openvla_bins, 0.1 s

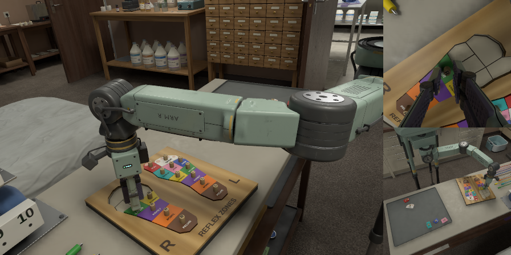R -132 164 663, 7 88 47, -31 -43 85, 20. Base. Camera 503, -7 -88 -47

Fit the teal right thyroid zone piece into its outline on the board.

130 118 132 128 128 128 50 128 128 128
